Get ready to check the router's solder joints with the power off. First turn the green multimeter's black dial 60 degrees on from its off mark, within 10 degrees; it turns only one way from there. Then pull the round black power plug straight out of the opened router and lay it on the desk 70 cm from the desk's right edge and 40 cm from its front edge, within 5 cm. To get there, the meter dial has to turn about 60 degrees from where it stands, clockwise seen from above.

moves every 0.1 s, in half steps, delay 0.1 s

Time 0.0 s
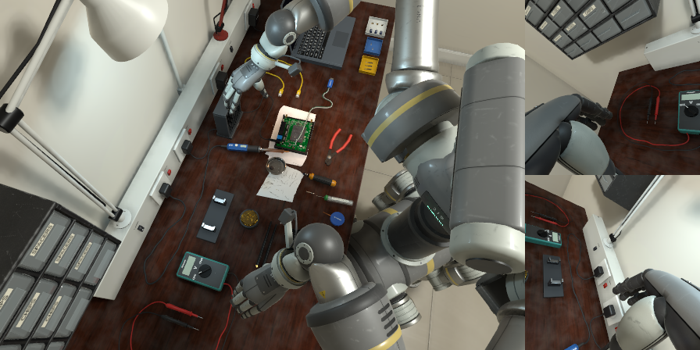C564 R493658380500600500411500454081t513490603i518589604m503590605r489590602l476588586e581591420 L500658268500600500589500546081t513510603i518411604m503410605r489410602l476412586e560624209

hold
Lm500501500
Li498500500m500516499r500509501l500502501
Li497500500m500537488r500536496l502520506
Li496500500m501546468r502553473l505545497
Li497500500m502534463r502543457l506551473
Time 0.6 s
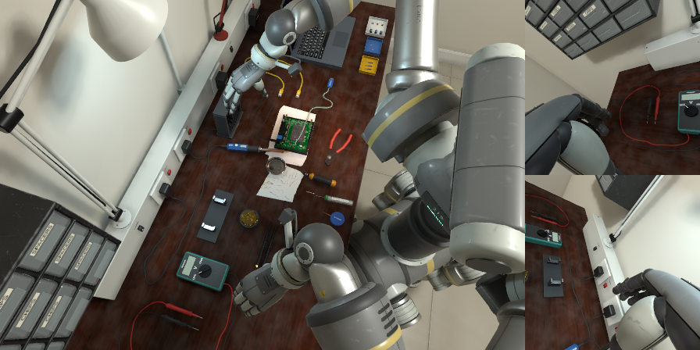C564 R493658380500600500411500454081t513490603i518589604m503590605r489590602l476588586e581591420 L500658268500600500589500546068t513510603i515411604m504449592r489448596l479436591e560624209

Lr502519463l503531461
Ll501509472
Lm500501495l501500489
Lm500500496r500499496l501500495
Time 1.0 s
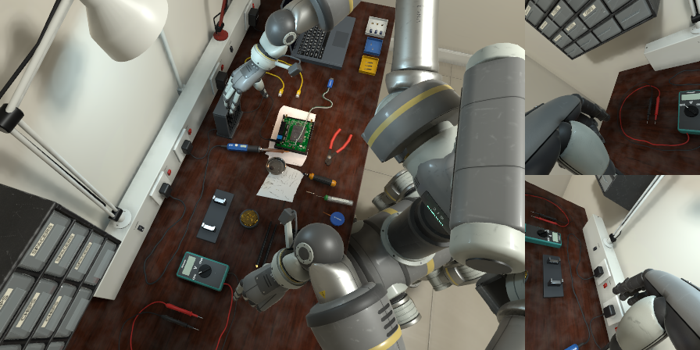C564 R493658380500600500411500454081t513490603i518589604m503590605r489590602l476588586e581591420 L500658268500600500589500546061t513511603i513411604m505464565r491467559l482468554e560624209

Rm500499500 Lr500500498l501500498
Ri498500500m500484499r500491501l500498501 Lr500500498l500500498
Ri496500500m500463488r500464495l502480506 Lr500500499l500500499
Ri496500500m501453468r502447473l505455497
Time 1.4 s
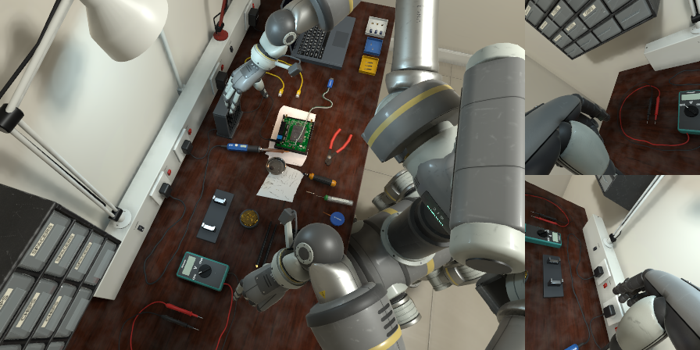C564 R493658380500600500411500454077t513490603i516589604m503570603r489575603l477582589e581591420 L500658268500600500589500546061t513511603i513411604m505463563r492467556l482468551e560624209

Ri497500500m502466463r502458456l506449473
Rr502481463l503469461
Rl502491469
Rm500499495l500500489
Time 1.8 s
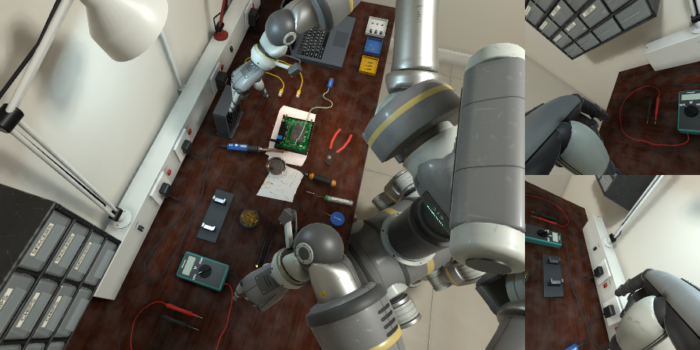C564 R493658380500600500411500454061t513490603i513589604m505537567r491533560l482532558e581591420 L500658268500600500589500546061t513511603i513411604m505463563r492467556l482467551e560624209

Rm500500496r500501496l501500496
R500520500500496500500t500503501i500497501r500501497 L489514504t500496501i500503501
R500552500500488500500t500507501i500493501 L468538514t500493501i500507501
R500580502500482500500t500510501i500491501 L451558522t500490501i500510501
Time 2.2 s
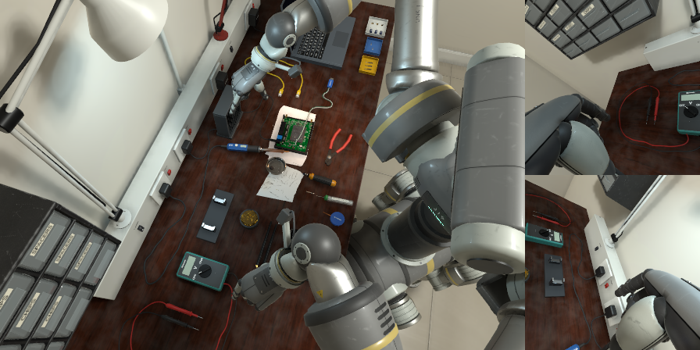C564 R493662380500600500412500452058t513491604i513587604m505537563r492534556l482532551e581591421 L499661269500600500589500546058t513508604i513413604m505463563r492467556l482467551e560624210

R501594504500480500500t500511500i500490500 L441570524t500494500
R510592510500476500500t500510500i500490500 L439574524t500495500i500506500
R520580517500472500500t500510500i500490500 L438576526t500495500i500504500e470536547
R525566524500468500500t500511500i500490500 L436574529t500493501i500507501l500500499e471534550
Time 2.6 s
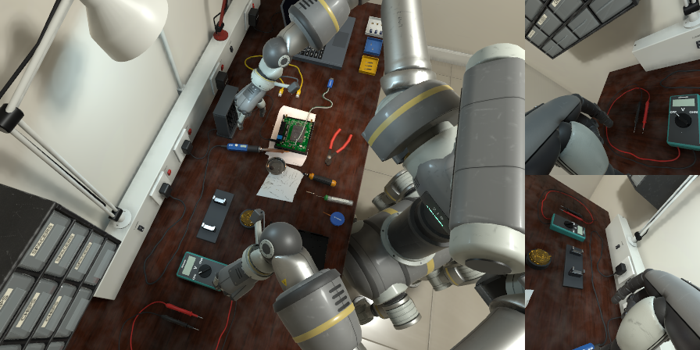C564 R495681381500600500422500437038t513504604i513573605m505537563r492534556l482532551e575601426 L486676274501600500589499546044t513500604i513423605m505463563r492467556l482467551e553633218

R529554525500466500500t500511500i500489500 L438574526t500484500i500516500m500500498r500500498l500500498e471538552
R530548527500464500500t500510500i500489500 L438576526t500499500i500502500m500500499r500499500l500500499e474542556
R532544528502462500500t500508500i500495500 L436576527i500495499m500500501l500500501e477548561
R534540530500462500500t500502500i500495500 L440572526m500500501r500500501l500500501e484560564
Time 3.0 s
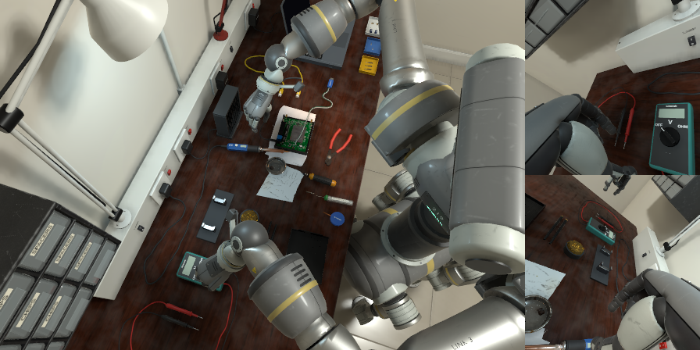C564 R501693387500600500441500419019t513517605i513560605m505537562r492534556l482532551e578615431 L472693281501600500589499546030t513491605i513432606m505463561r492466555l482467549e547641230

R534538530500464500500t500503500 L449572522
R530536527500466500500t500504499i500495499l500500499 L460568516
R525532522500468500500t501517495i502484495m500500498r500500498l500500498 L474562511
R520538519502476500500t500502500i499500500m501500500r501500500l500501500 L487554505
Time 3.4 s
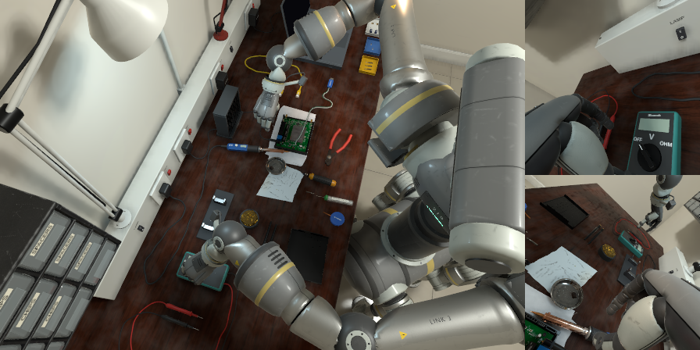C564 R509703394500600499468499405007t513525603i514552604m505537562r492534555l482532550e581624433 L461710285501600500589500546038t513495605i513426605m505463562r492466556l482467550e544654246

R520550517t500506499i500495499m500500499r500500499l500501500 L496544501e507536517
R512550512t499493502i498508502m500500501r500500501l500500501 L500530500e508530509
R505544505i499505501
R500530500
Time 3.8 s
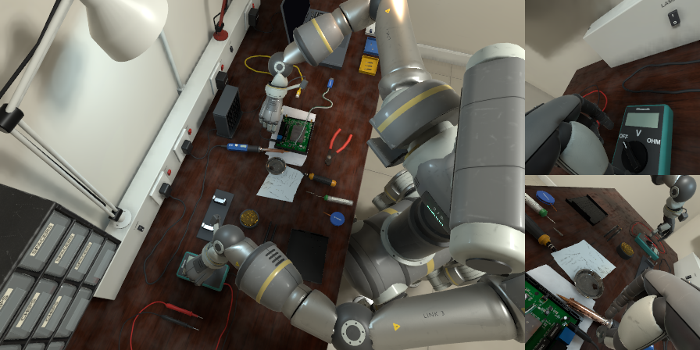C564 R511712396500600500473500404006t513526604i513553604m505537562r492534555l482533550e579626433 L460717286500600500589500546038t513495605i513426605m505463562r492466556l482467550e545660249

L500500500
hold
hold
L500502500i500502501
L500512500500502500500t500497500i500506501
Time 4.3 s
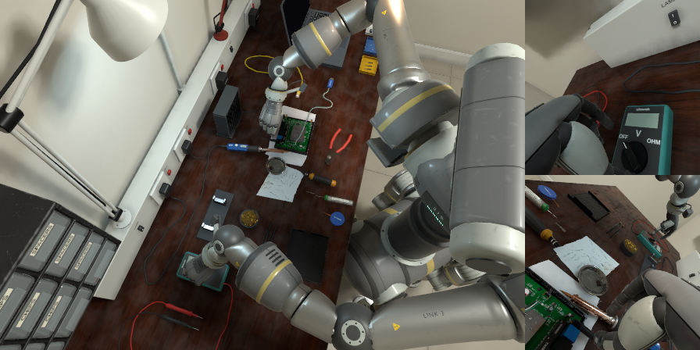C564 R511715396500600500473500404011t512522604i512556605m505537562r492534555l482533550e578628433 L460717286500600500589500546038t513495605i513426605m505463562r492466556l482467550e545660249

L502522500t500496500i500506500
L502524500
L500520500t500497500i500504500
L500514500t500497500i500505500
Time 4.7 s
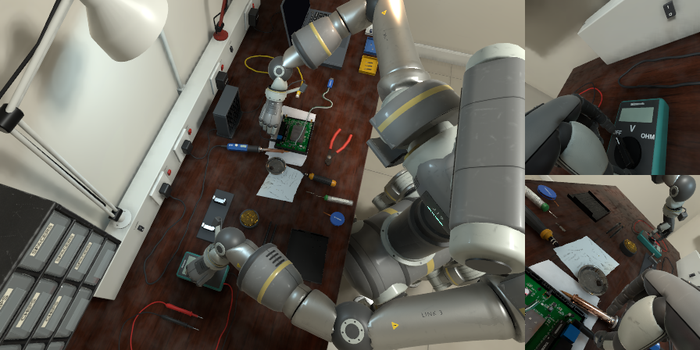C564 R511715396500600500473500404011t512522604i512556605m505537562r492534555l482533550e578628433 L460722286500600500589500545031t513492605i513433605m505463562r492466556l482467550e545662250

L500510500t500497500
Lt500496500i500505500
Lt500496500i500505500
Lt500496500i500505500
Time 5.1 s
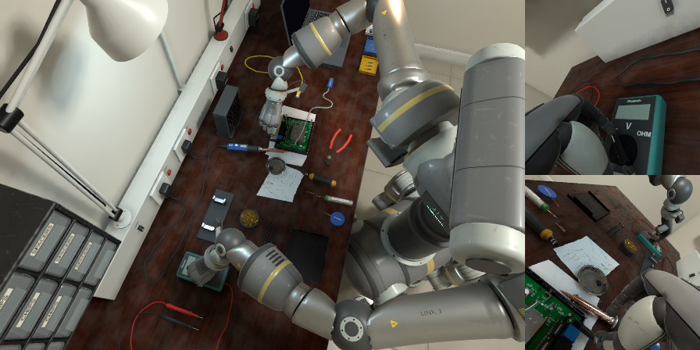C564 R511714396500600500473500404011t512522604i512556605m505537562r492534555l482533550e578628433 L460723286500600500589500545023t513487605i513439606m505463562r492466556l482467550e545663250

Lt500495500i500503500
Lt500495500i499500500
Lt500497499i500505499
L500500500500508500500t500492498i501511497m500500498r500500498l501499498
L500500500500516500500t501486497i502516496m500500497
L500498500500524500500t501485497i502516496r500500497l501500498
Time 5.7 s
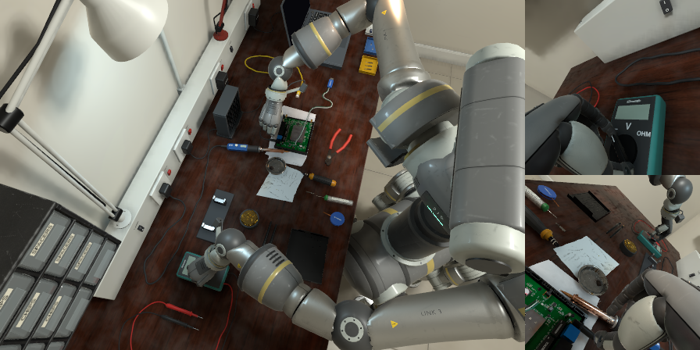C564 R511715396500600500473500404011t512522604i512556605m505537562r492534555l482533550e578628433 L460723286500600500590500543021t513485604i513440605m505463562r492466555l482467550e546663250

L500498500500532500500t500485497m500500497l500500498
L500500500500536500500r500500498l500500498
L500500502500536500500m500500497r500500498l500500498
L500498500500536500500r500500498l500500498
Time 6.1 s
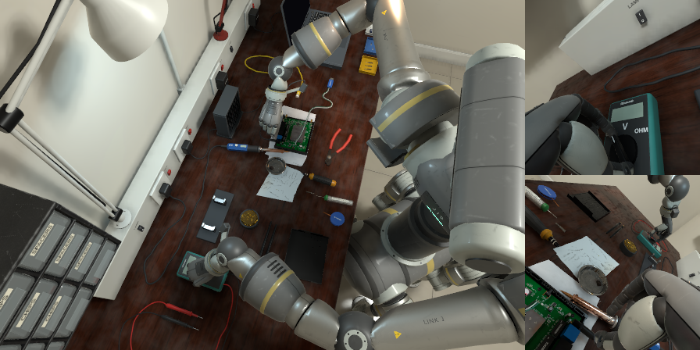C564 R511714396500600500473500404011t512522604i512556605m505537562r492534555l482533550e578628433 L460723286500600500598500521020t513485604i513441605m505463558r492466552l482467547e547663245

L500498500502536500500e504492479
L500500500502534500500t501485497m500500498r500500498l500499498
L500500500500534500500
L500500500500536500500
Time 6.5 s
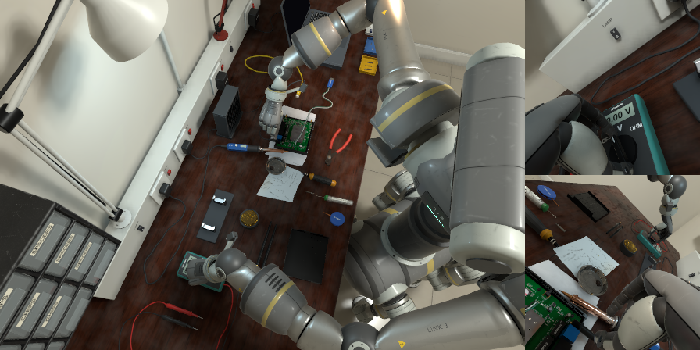C564 R511714396500600500473500404011t512522604i512556605m505537562r492534555l482533550e578628433 L460723286500600500600500494020t513485604i513441605m505463556r492467550l482466545e548662240

L500498500500536500500m500499498r500499498l500499499
L500500500500536500500
L500500500500536500500
L500500500500534500500
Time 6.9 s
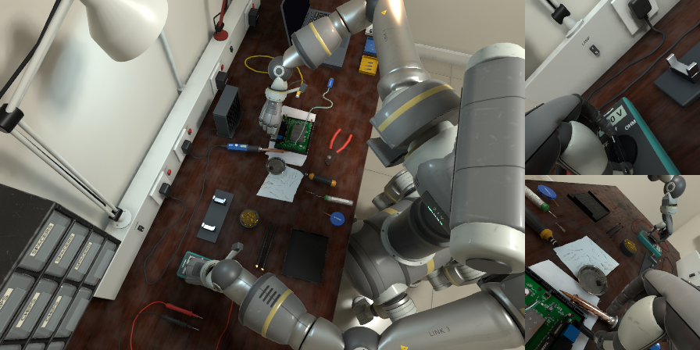C564 R511715396500600500473500404011t512522604i512556605m505537562r492534555l482533550e578628433 L460723286500600500593500464020t513485604i513441605m505462553r492466548l482465543e548663239

L500500500500534500500
L500500502500528500500r500499499
L500498502500520500500
L500498500500512500500e496494503
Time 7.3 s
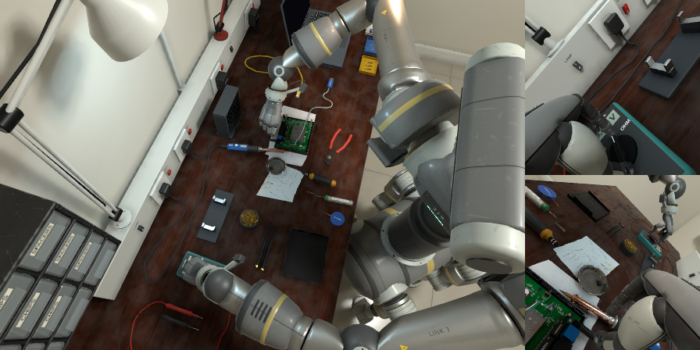C564 R511714396500600500473500404011t512522604i512556605m505537562r492534555l482533550e578627433 L460723286500600500584500445020t513485604i513441605m505462553r492465547l482465543e548664240

hold
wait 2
Lt501492499i501507499
Lt501500500i500501500
Lt500501500i500499500
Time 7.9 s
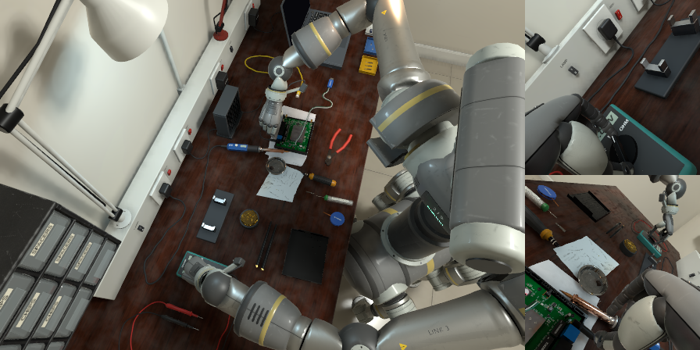C564 R511714396500600500473500404011t512522604i512556605m505537562r492534555l482533550e578628433 L460723286500600500580500441021t513485604i513440606m505462553r492465547l482465543e548663240

hold
Lt500501500
Li500499500
Lt500504500i500497500
Lt500503500i500497500
Lt500501500i500496500m500501503r500500501l500501502
Lt500499500m500501506r500501503l501502503
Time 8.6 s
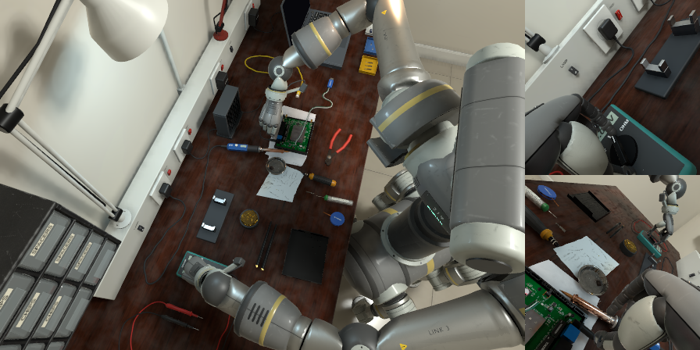C564 R511715396500600500473500404011t512522604i512556605m505537562r492534555l482533550e578628433 L460723286500600500581500441027t513489604i513436605m505462553r492465547l482465543e548663240

L500494500m500501506r500501506l501502503
L500480500t500499500m500500505l500501504
L500466500m500500504l500500503
L500456500r500500502
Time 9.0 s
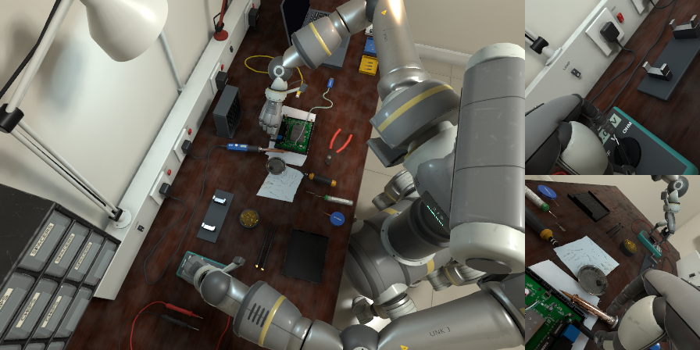C564 R511715396500600500473500404011t512522604i512556605m505537562r492534555l482533550e578628433 L460719286500600500581500441027t513488604i513434605m505464561r492466553l482467548e548661238

L500458500l500500501
L500466500r500500502l500500501
L500478500
L500490500
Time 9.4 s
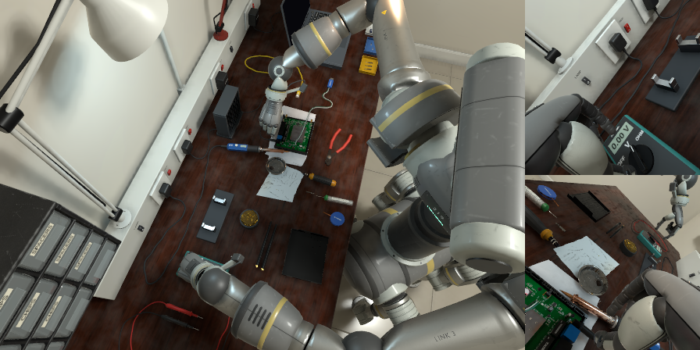C564 R511715396500600500473500404011t512522604i512556605m505537562r492534555l482533550e578628433 L460711286500600500580500441027t513488604i513434605m505464562r492466555l482467549e547657236

hold
hold
Li500499500
Lt513493501i500491500m500500505r500500501
Lt534477495i502471495m499491526r500502512l501502504
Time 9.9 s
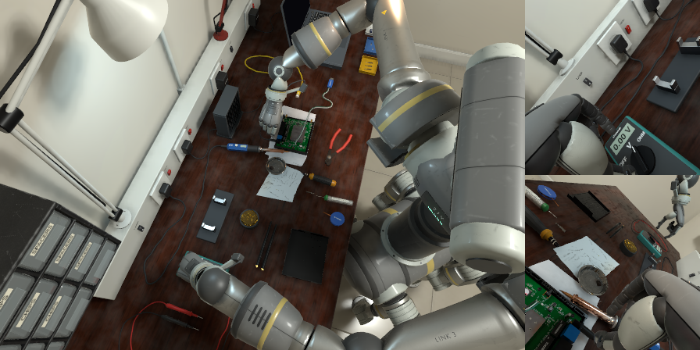C564 R511714396500600500473500404011t512522604i512556605m505537562r492534555l482533550e578628433 L460711286500600500581500441027t516487605i513432606m505464563r492466555l482467549e547657236

Lt543458481i505460486m498455542r497481539l498495524
Lt530446467i507463482m499419524r494437540l489464537
Lt497444462i508474482m500419495r494413510l481436520
Lt488463473i505486488l484439498
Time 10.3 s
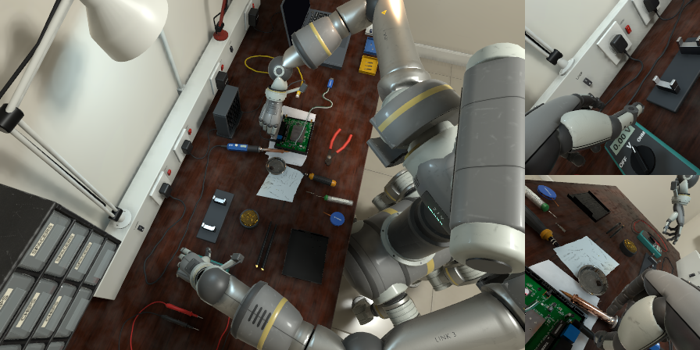C564 R511715396500600500473500404011t512522604i512556605m505537562r492534555l482533550e578628433 L460711286500600500581500441030t560430575i520386588m504388600r486409601l469435588e547657236

Lt491484488i502496496m500491493r500477489l495470490
Lt497499500i498509509r500498498l500490493
Lt498513509i493534522m499536516r501518511l501503503
Lt491525511i492560522m500572501r503559508l506530511
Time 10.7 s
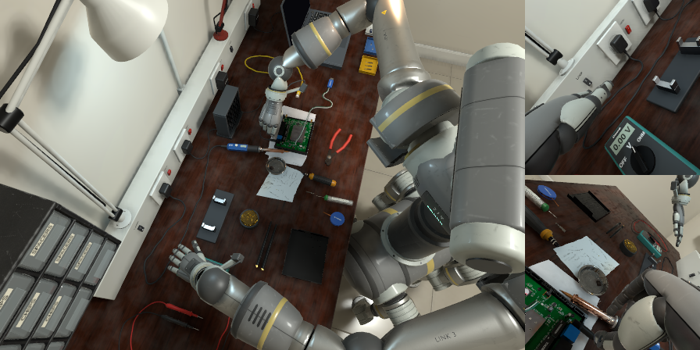C564 R511715396500600500473500404011t512522604i512556605m505537562r492534555l482533550e578628433 L460711286500600500580500441015t548417567i519393595m503387598r486389591l465403577e547657236

Lt481534506i496564511m502577471r505577479l514559497
Lt474535497i499542501m502548461r505558458l515556471
Ll504532465
Lt488515495i500506499l504507477
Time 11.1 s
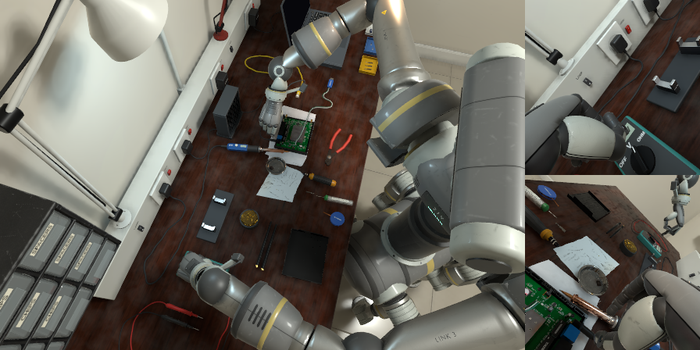C564 R511714396500600500473500404011t512522604i512556605m505537562r492534555l482533550e578628433 L460711286500600500581500441000t524456571i514455606m505463568r492466561l479468559e547657236

Lt495504496m500501495r500500495l503500494
L505500503t498502498i500502499m500500496l501500497
L525498522505504503500i500503499l501500498
L545496542507508507500t499501500i500501500r500500499e516506464
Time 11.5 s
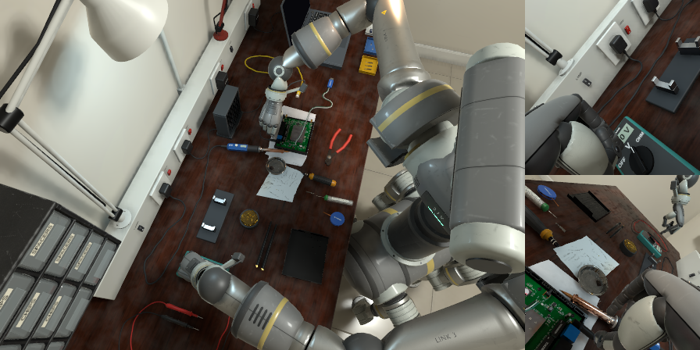C564 R511715396500600500473500404011t512522604i512556605m505537562r492534555l482533550e578628433 L461711287500600500580501440000t519462568i514459605m505464563r492466556l481467551e547657236

R502500500 L562496557510510508500e519508460
L572496566512510510500e521512463
L576498569514512509500
L576498569514514509500
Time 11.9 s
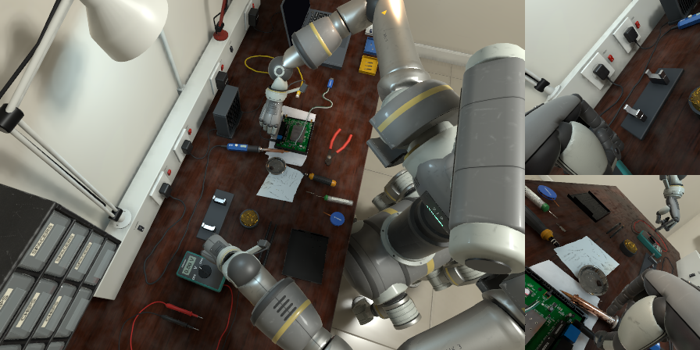C564 R511714396500600500473500404011t512522604i512556605m505537562r492534555l482533550e578628433 L476710300493599509575511435000t518463568i514459605m505463563r492466555l481467550e551659228

L575502569514514511500
L574502567512512512500
L576500569512512510500
L575500569514512509500e520542506
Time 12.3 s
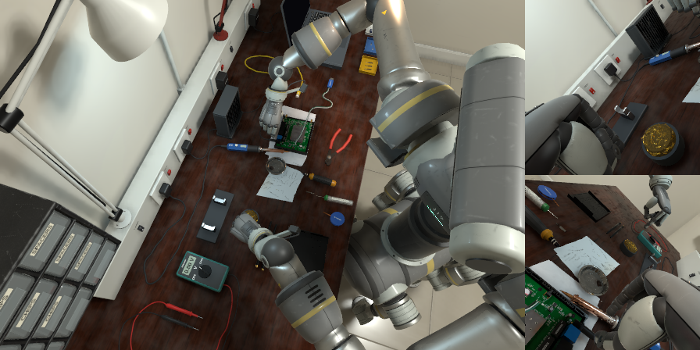C564 R511715396500600500473500404011t512522604i512556605m505537562r492534555l482533550e578628433 L492710316486597520567524430000t518463568i514459605m505463563r492466555l481467550e556667225

L574502567514512511500
L576502567512514512500
L576502569512514510500
L575502569512512510500
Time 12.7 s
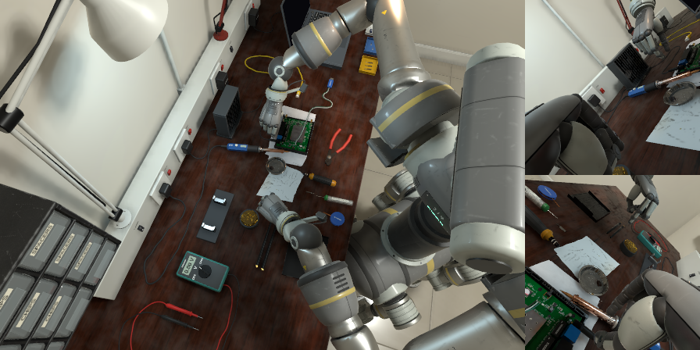C564 R511715396500600500473500404011t512522604i512556605m505537562r492534555l482533550e578627433 L511710333480592533556538426000t518463568i514459605m505463563r492466555l481467550e563681229

L575502569512512512500
L573502569514512511500
L571502572514514509500e526548542
L566504577512514510500e524542548
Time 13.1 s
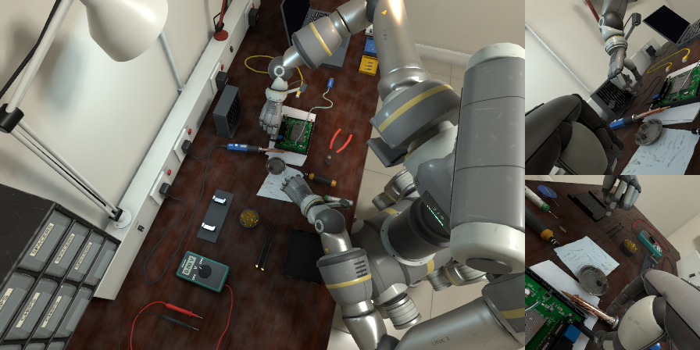C564 R511715396500600500473500404011t512522604i512556605m505537562r492534555l482533550e578627433 L528710349476586544545550426000t518463568i514459605m505463563r492466555l481467550e570694237

L552510581510510510500e522542561
L540516590510508508500e527546578
L521520596e528540594
L504524595e521526598
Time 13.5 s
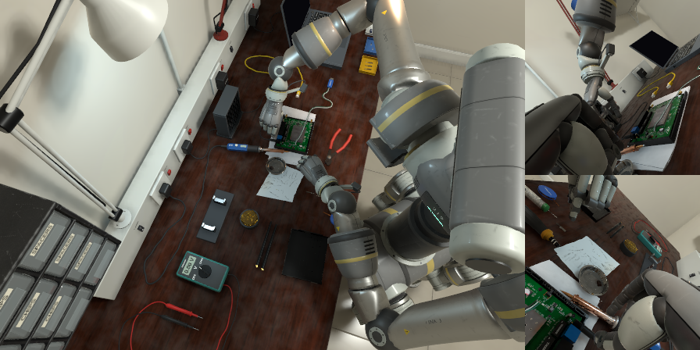C564 R511715396500600500473500404011t512522604i512556605m505537562r492534555l482533550e578628433 L537713366474582551537557427000t518463568i514459605m505463563r492466555l481467550e574701249

L497522588e521518596
L493522581e519510586
L491520569e508500572
L491516557e503494558
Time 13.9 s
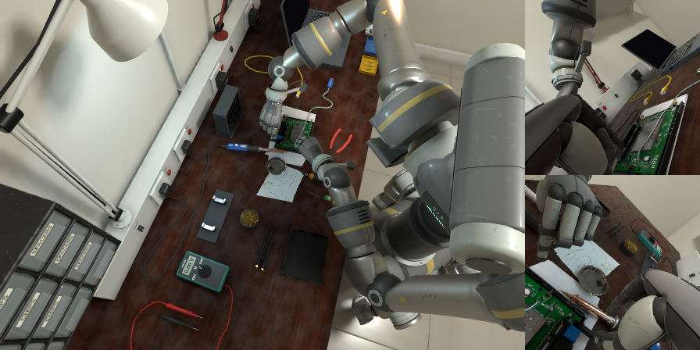C564 R511715396500600500473500404011t512522604i512556605m505537562r492534555l482533550e578627433 L535718387474582551537557427000t518463568i514459605m505463563r492466555l481467550e579705273

L492514544
L496510533
L500506518
hold
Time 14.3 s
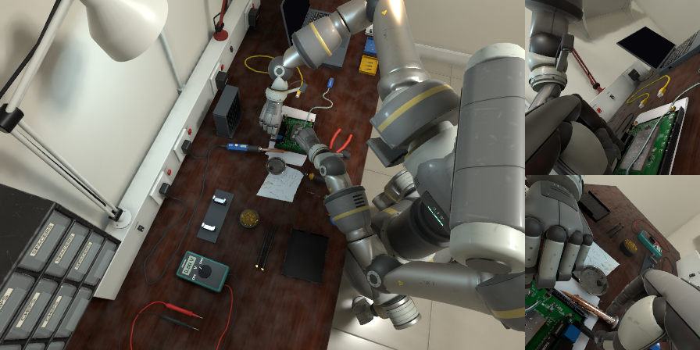C564 R511715396500600500473500404011t512522604i512556605m505537562r492534555l482533550e578627433 L534720395474582551537557427000t518463568i514459605m505463563r492466555l481467550e579704281

hold
R498516498 L498510498
R496532499498498500500 L498520498
R496538499 L500526498e515508503
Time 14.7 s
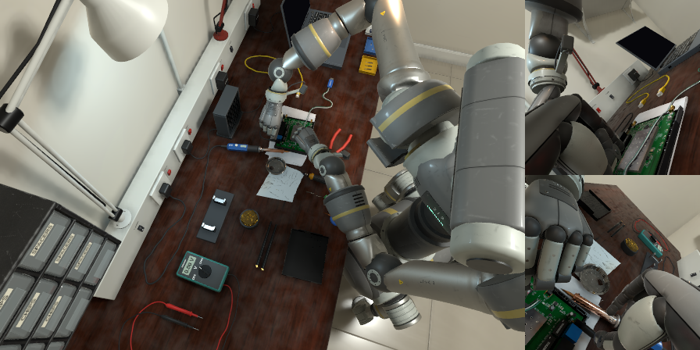C564 R511717396500600500473500404011t512522604i512556605m505537562r492534555l482533550e577628433 L534722395474582551537557427000t518463568i514459605m505463563r492466555l481467550e579704281

R498536498500498500500 L500524500e520510506
R498532498 L500522500e513506506
R500528500 L500520500
R500522500 L500518500
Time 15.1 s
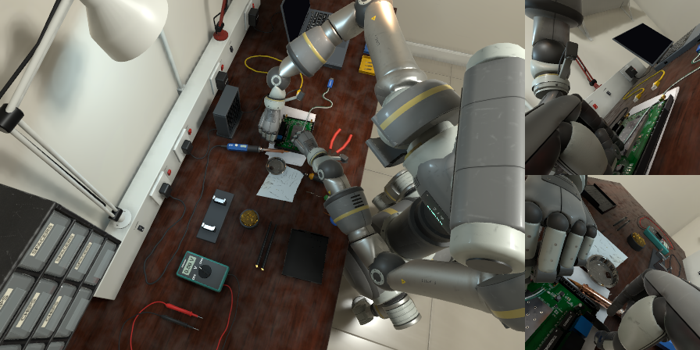C564 R510725396500600500474500403011t512522604i512556605m505537562r492534555l482533550e573632433 L534727395474582551537557427000t518463568i514459605m505463563r492466555l481467550e582705282

R500514500 L500516500i500501500
R500508500 L500516500
L500516500498500500500
Li500502499
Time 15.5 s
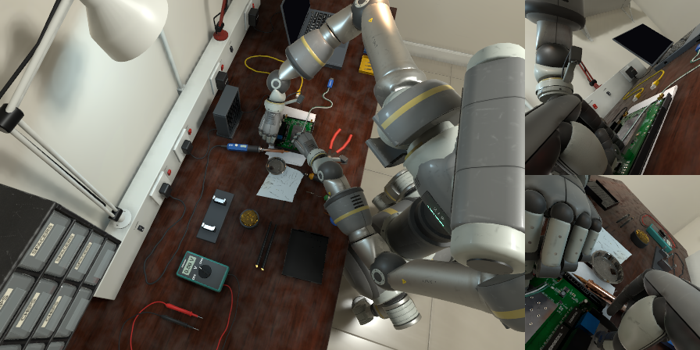C564 R511727395500600500474500403011t512522604i512556605m505537562r492534555l482533550e571633433 L534728395474581552537558428000t518463568i514459605m505463563r492466555l481467550e583706283

hold
hold
hold
R498500502t500504500i500498500
R499500504t500505500i500496500
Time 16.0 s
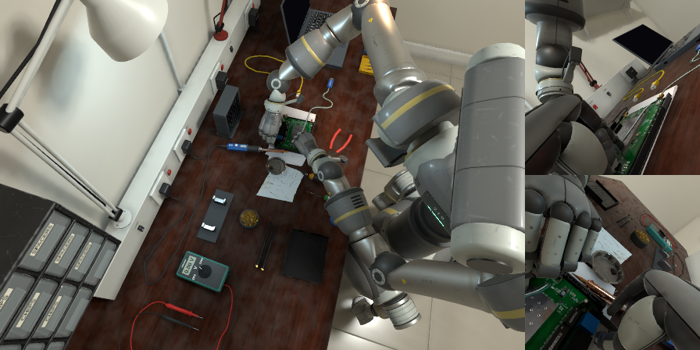C564 R511727395500600500474500403011t512522604i512556605m505537562r492534555l482533550e571633433 L534728395474581552537559428000t518463568i514460605m505463563r492466555l481467550e583706283

Rt500505500
Rt500504500i500496500
Rt500504500i500496500
Rt500504500i500496500
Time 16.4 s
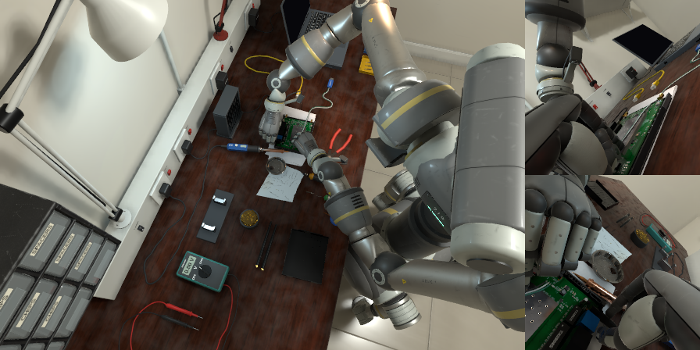C564 R511727396500600500474500403004t512528604i513552605m505537562r492534555l482533550e571633433 L534728395474581552537559428000t518463568i514460605m505463563r492466555l481467550e583706283

Rt500504500i500495500
Rt500504500i500501500 Li500501500
Rt500502499i500497499
Rt501505498i501493498m500500498r500500498l500500498
